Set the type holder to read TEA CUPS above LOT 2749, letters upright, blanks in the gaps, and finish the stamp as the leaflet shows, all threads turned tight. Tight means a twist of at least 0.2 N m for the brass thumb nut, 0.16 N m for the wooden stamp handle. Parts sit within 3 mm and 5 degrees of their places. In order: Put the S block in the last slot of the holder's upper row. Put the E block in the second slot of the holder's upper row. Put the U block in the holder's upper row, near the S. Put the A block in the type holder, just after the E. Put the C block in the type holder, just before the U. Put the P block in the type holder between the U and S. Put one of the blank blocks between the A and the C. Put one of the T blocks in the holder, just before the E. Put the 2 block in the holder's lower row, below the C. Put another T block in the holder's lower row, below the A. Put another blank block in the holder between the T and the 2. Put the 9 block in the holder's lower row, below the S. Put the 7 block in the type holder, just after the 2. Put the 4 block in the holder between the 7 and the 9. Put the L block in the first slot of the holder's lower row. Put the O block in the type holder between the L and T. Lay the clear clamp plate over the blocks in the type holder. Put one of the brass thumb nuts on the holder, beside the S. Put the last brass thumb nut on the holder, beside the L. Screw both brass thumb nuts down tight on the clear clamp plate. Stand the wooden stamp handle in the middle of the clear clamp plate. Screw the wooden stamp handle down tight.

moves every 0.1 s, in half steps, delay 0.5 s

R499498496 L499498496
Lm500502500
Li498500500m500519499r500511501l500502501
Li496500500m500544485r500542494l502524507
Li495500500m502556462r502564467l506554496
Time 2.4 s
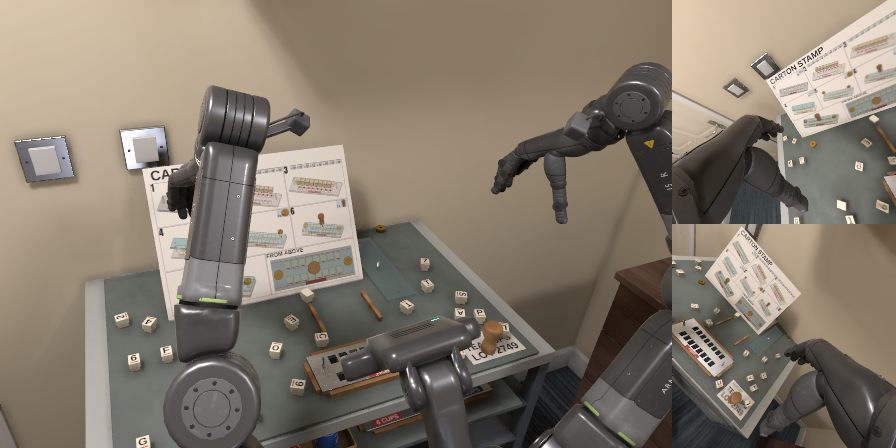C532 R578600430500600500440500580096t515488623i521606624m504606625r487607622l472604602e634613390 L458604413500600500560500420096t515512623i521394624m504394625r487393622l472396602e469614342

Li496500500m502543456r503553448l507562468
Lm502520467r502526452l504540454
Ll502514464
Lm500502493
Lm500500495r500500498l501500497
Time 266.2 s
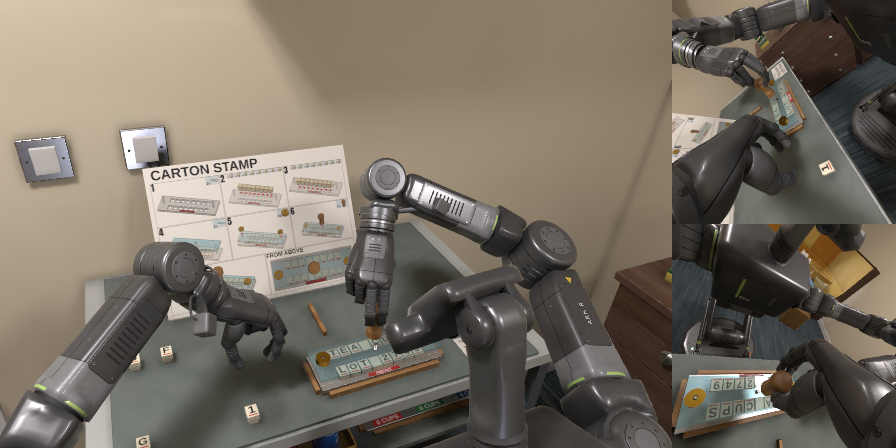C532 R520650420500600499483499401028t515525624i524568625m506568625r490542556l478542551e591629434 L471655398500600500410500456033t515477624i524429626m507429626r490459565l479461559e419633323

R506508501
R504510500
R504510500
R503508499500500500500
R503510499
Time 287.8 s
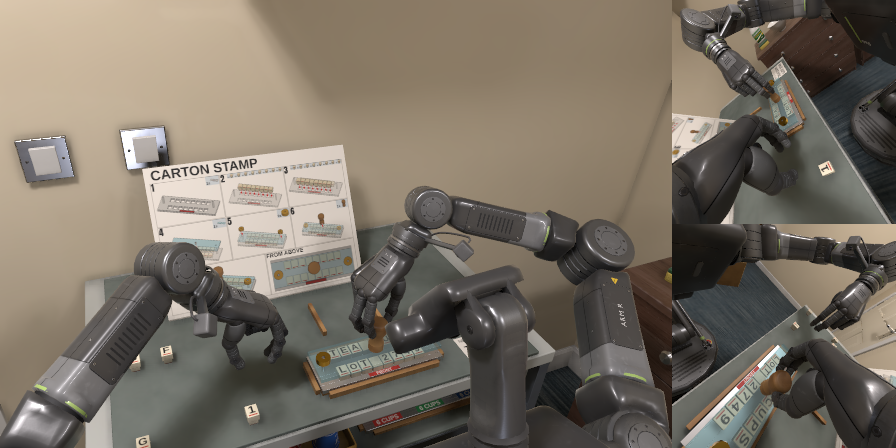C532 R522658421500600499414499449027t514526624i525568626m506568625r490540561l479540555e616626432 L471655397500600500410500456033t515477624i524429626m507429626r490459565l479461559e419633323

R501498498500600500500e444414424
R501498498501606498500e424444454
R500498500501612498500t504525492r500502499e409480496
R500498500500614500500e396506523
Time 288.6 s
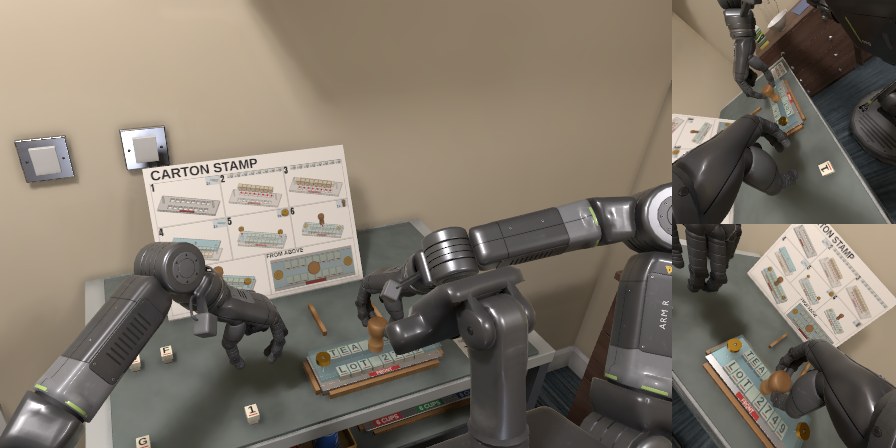C532 R522658421499600501451499587027t515525624i525567626m506567625r490541556l478541551e610592406 L471655397500600500410500456033t515477624i524429626m507429626r490459565l479461559e419633323

R503498499499604497500
R503498499498562499500
hold
hold
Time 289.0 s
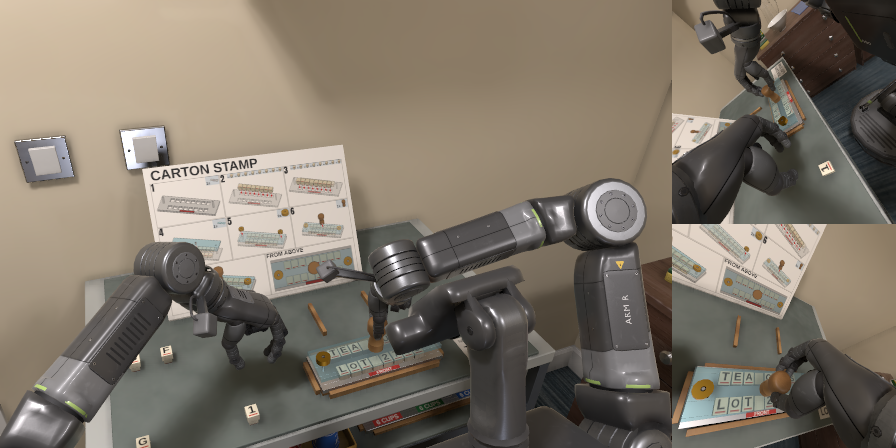C532 R522658421500600501532499595027t515525624i524567626m506567625r490543556l478541551e588595409 L471656397500600500410500456033t515477624i524429626m507429626r490459565l479461559e419633323

R503500499498500499500
Rt504518495i498492497m500493497
R503498499498498499500t501505499i499498499m500498499
R502498501498484499500t500499500i500501500m500501500
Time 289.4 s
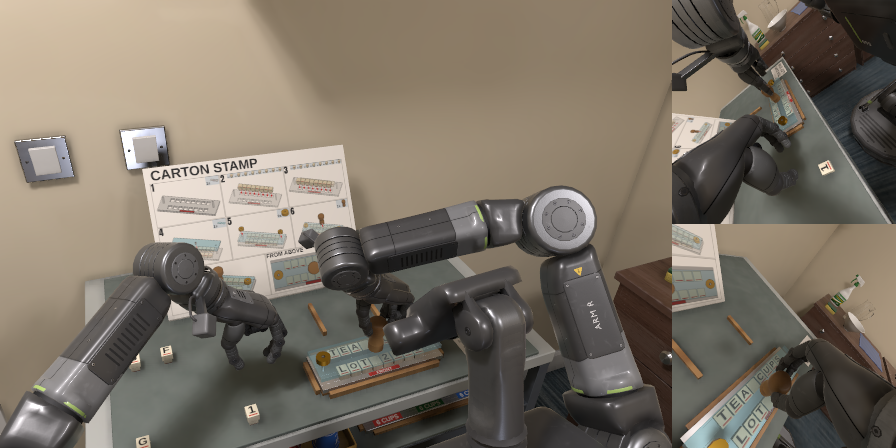C532 R522658421501600501579499561027t514525624i524567626m506567625r490543556l478541551e578596406 L471656397500600500410500456033t515477624i524429626m507429626r490459565l479461559e419633323

R502498501497444501500t500499500i500501500m500501500e535496510
R503500499497404501500t500499500i500502500m500502500
R504498495497386501500t500499500i500503500m500502500
R504498495500382500500t500498500i500504500m500504500e593534556
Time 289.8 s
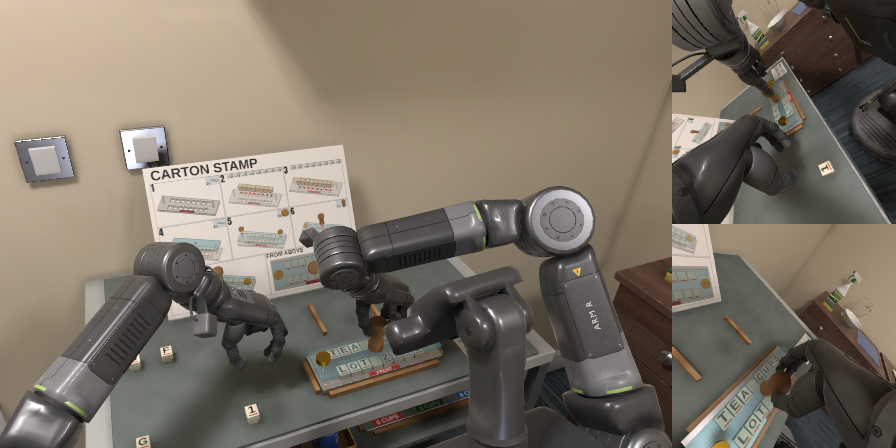C532 R522658421501600501580498561028t514525624i524567625m506567625r490543556l478541551e578596406 L471655397500600500410500456033t515477624i524429626m507429626r490459565l479461559e419633323

R504498497500382500500t500498499m500503500
R503500499499384502500
R503500499499384502500t500501500i500501500r500499502l500499502
R504498497499384502500r500498506l501498505
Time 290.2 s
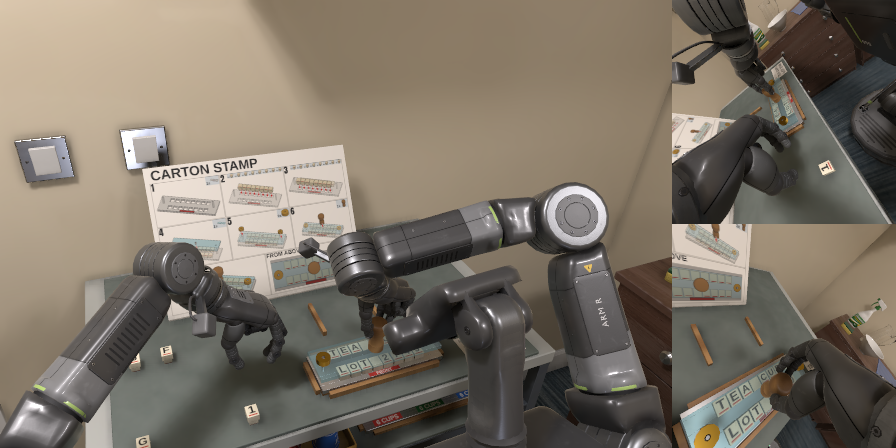C532 R521658421501600501542499591033t515521625i524569625m506569625r490543556l478541551e590596411 L471655397500600500410500456033t515477624i524429626m507429626r490459565l479461559e419633323

R503498499499390502500r500499505l500499504
R503498499499394502500r500499503e549580533
R503498499497394501500r500500502l500500502
R503498499497394501500i500499500
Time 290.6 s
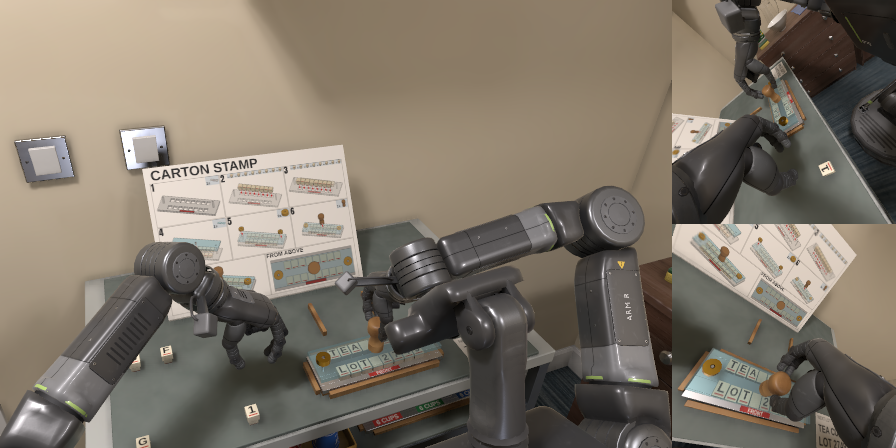C532 R521658421500600501459499591038t514520624i524572625m506572625r490543556l478541551e611609423 L471655398500600500410500456033t515477624i524429626m507429626r490459565l479461559e419633323

R502500501497392501500r500500502
R502500501499390502500r500500502l500500502e452560530
R501498498499388502500
R501498498499386502500r500500502
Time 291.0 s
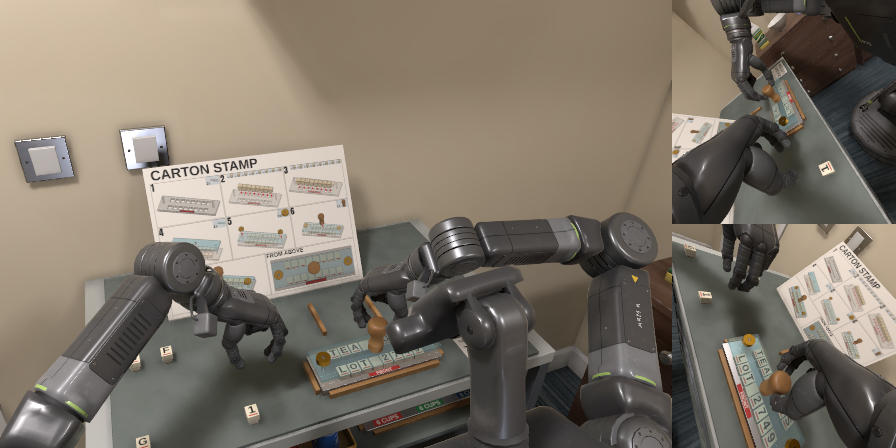C532 R522658421499600501406499534036t515521624i524573625m506572625r490541561l478540555e621626431 L471655398500600500410500456033t515477624i524429626m507429626r490459565l479461559e419633323

R501498498500382500500l501500501e396522512
R501498498500384500500e394500499
R502498496500396500500r500499501
R504498497501414498500l500499501
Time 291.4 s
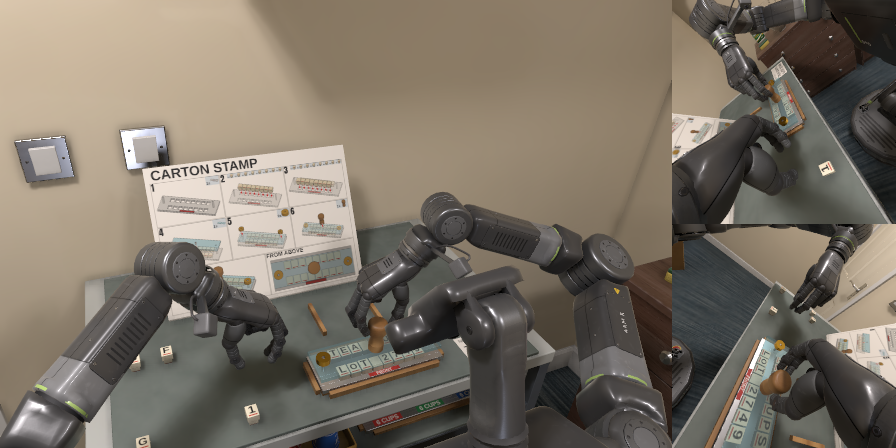C532 R522658421499600500406499465036t515521624i524572625m506572625r490541563l478540557e616637436 L471655398500600500410500456033t515477624i524429626m507429626r490459565l479461559e419633323

R503500499501426498500e436478485
R503498499501440498500e462436477
R503496499501464498500e483446481
hold
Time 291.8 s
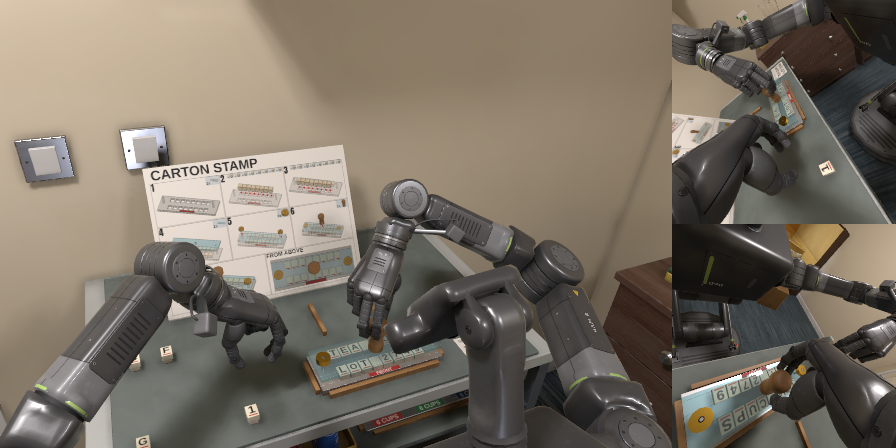C532 R521658421498600498472498404036t515521624i524572625m506572625r490541565l479540559e592641438 L471655398500600500410500456033t515477624i524429626m507429626r490459565l479461559e419632323

hold
hold
hold
R502498496500502500500t500501500i500499500m500499500
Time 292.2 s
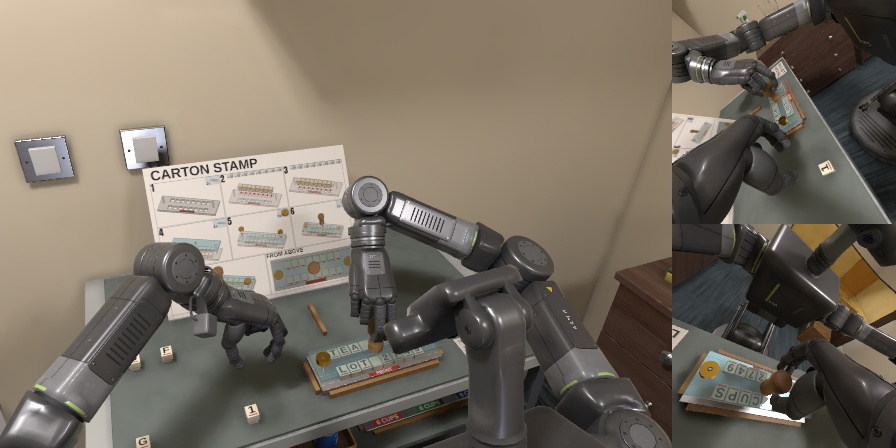C532 R521658421500600498522498402036t515521624i524572625m506572625r490540566l479539560e583633434 L471656398500600500410500456033t515477624i524429626m507429626r490459565l479461559e419633323

R504498497500506500500t500505500i500495500m500495500
R503498499500512500500
R503498499500524500500t500505500i500495500m500495500
R503498499502560501500t501504499i499497499m500498499e556494507
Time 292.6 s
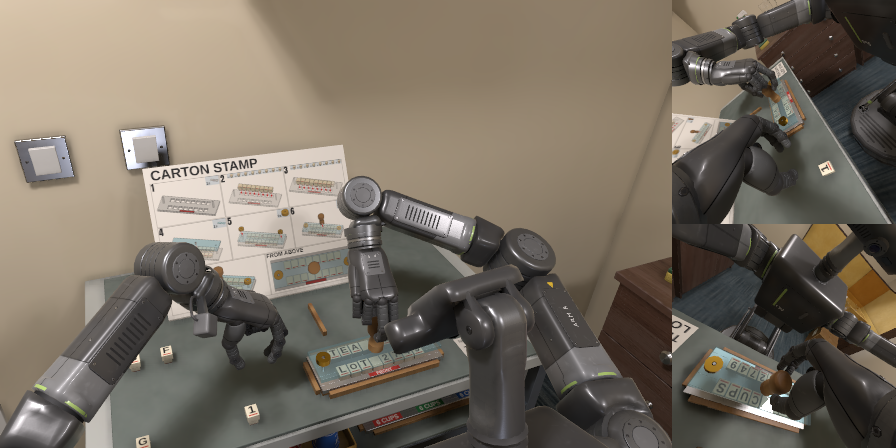C532 R522658421500600498523498403036t515521624i524572625m506572625r490540566l479539560e583633434 L471656398500600500410500456033t515477624i524429626m507429626r490459565l479461559e419633323

R504498500502594501500t502513497i498493498m500494497r500500498l500501498
R504498500500612500500t503522494i498489497m500491496r500500497l501500497e611482501
R504498500499614502500t504524493i498487497m500489496l501501497
R503498499499614502500i498486496m500488496r500500497l501501497e605472480
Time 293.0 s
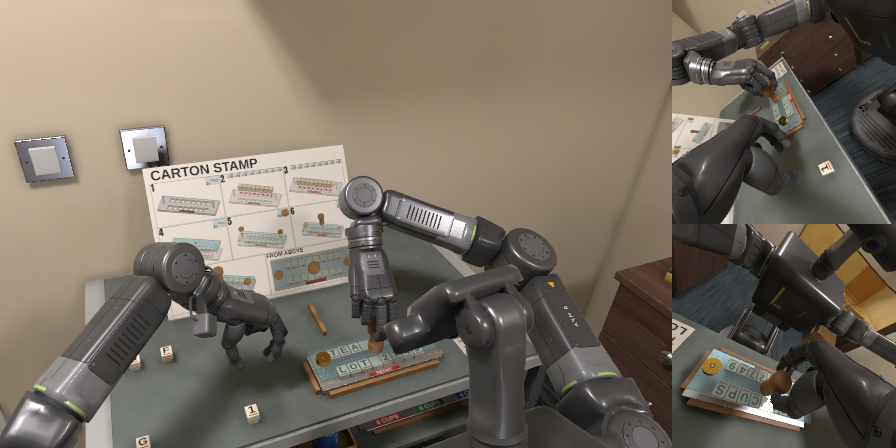C532 R521658421501600498517498401030t514524625i524569626m506569626r490540566l479539560e585633435 L471655397500600500410500456033t515477624i524429626m507429626r490459565l479461559e419633323

R503498499499616502500r500500497
R503498499500612500500l500500498e579442456
R503498499502606501500t504524492r500500497l500500498
R504498497502602501500
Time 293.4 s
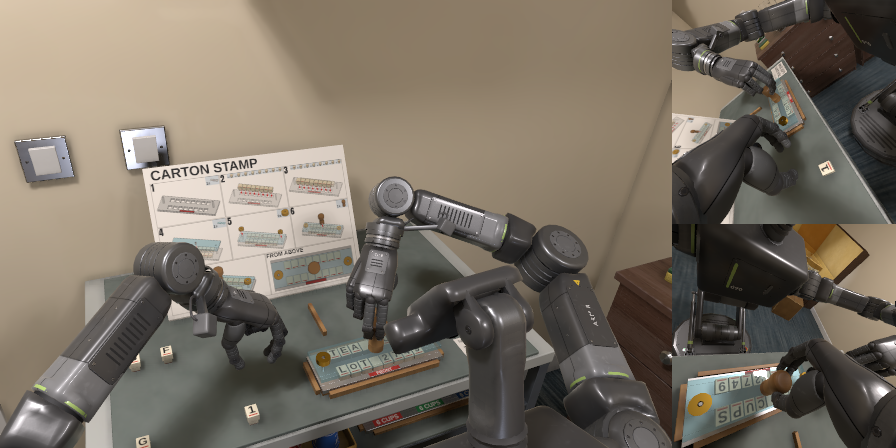C532 R522658421500600499452499413028t514526624i524569625m506568625r491540564l479539557e606630435 L471655398500600500410500456033t515477624i524429626m507429626r490459565l479461559e419632323

R501498498501596503500r499501497l500501498e512414435
R501498498500596500500
R501498498500598500500
R501498498500600500500m499490496r500501499l500501498
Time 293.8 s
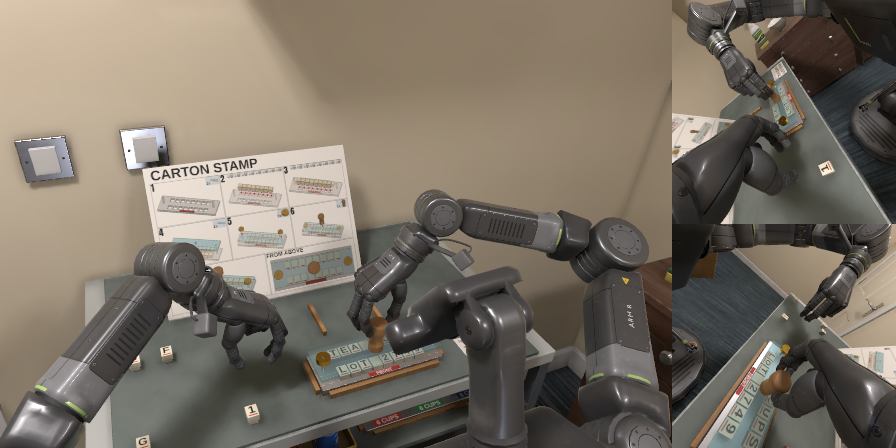C532 R522658421500600499403499476027t515526624i524568625m506567625r491540561l479540555e623618426 L471655398500600500410500456033t515477624i524429626m507429626r490459565l479461559e419633323

R501498498503608499500e423438447
R500498500501614498500e406474488
R500498500501614498500r500501499e395504520
R500498500501616498500e386522534
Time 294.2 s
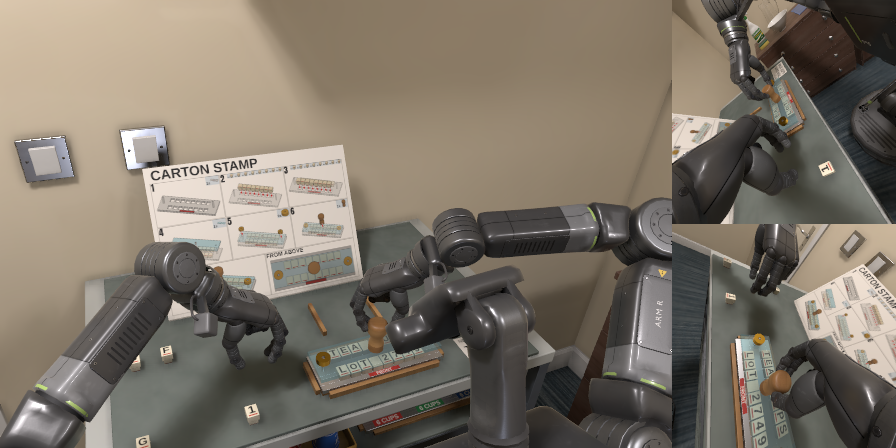C532 R522658421499600499411499546027t514526624i524568625m506567625r490541558l478541552e622600412 L471655397500600500410500456033t515477624i524429626m507429626r490459565l479461559e419633323

R500498500501614498500e387524523
R502498501501614498500
R502498501501614498500
R503498499499606497500
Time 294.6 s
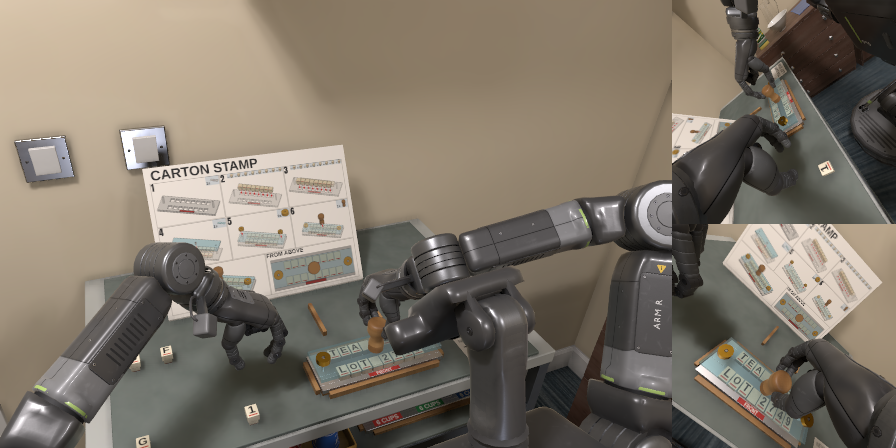C532 R522658421499600500460499592027t514525624i524568625m506567625r490541557l478542551e610592406 L471655397500600500410500456033t515477624i524429626m507429626r490459565l479461559e419633323

R503498499499564497500
hold
hold
hold
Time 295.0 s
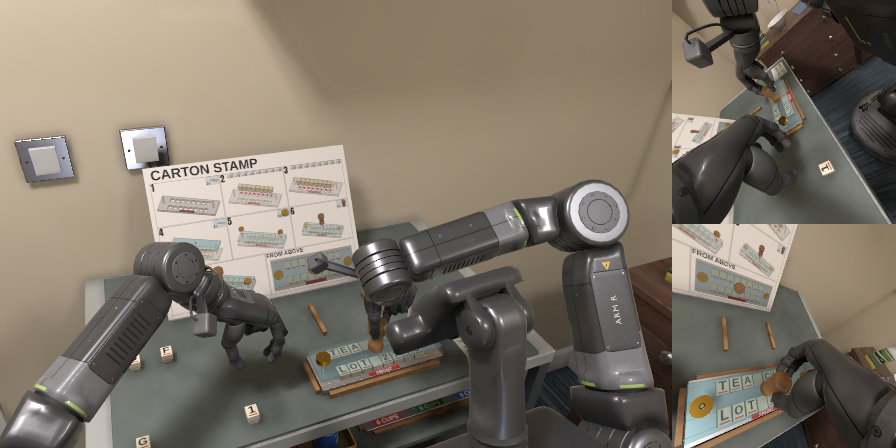C532 R522658421500600501551499586027t513525624i524567625m505567625r490542556l478542551e583595408 L471655397500600500410500456033t515477624i524429626m507429626r490459565l479461559e419633323

R502496501498498499500t504518496i499492498m500493498r500501500
R502496501498486499500t501505499i500498499m500498499r500501500
R502498501500448500500t500499500i500501500m500501500r500499500e530494506
R503498499500408500500t500499500i500501500m500501500r500499500
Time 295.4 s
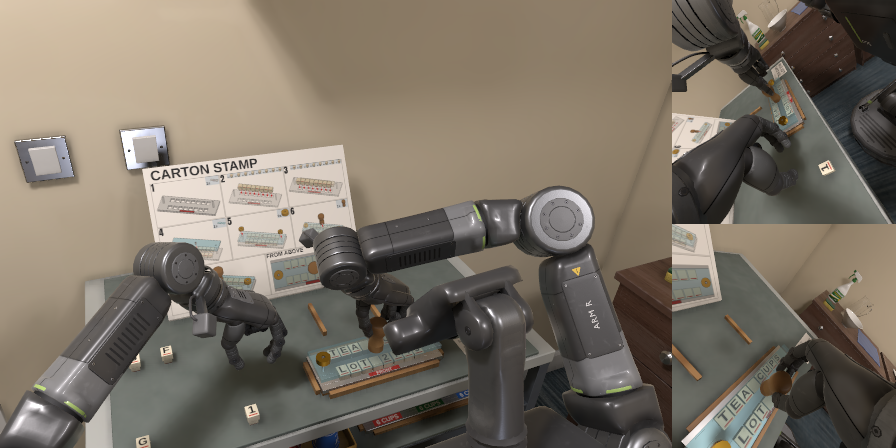C532 R522658421501600501580499560027t513525624i524567625m505567625r490542556l478542551e578596407 L471655397500600500410500456033t515477624i524429626m507429626r490459565l479461559e420633323

R504498497500388500500t500499500i500502500m500502500
R505498498500382500500t499499500i500503500m500502500e594532554
R503498499500382500500t499498500m500502500
R503498499500384500500t499499499
